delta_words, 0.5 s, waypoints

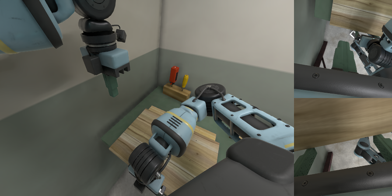R -5 515 108, -1 100 0, 84 1 -55, 110. L -99 191 254, 0 100 -1, 84 0 -55, 0. Base. Head -25 40. Camera 531, 0 64 76, 100 0 0

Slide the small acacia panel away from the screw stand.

R right 28 away 45 tipaway 0 L right 0 B500500500
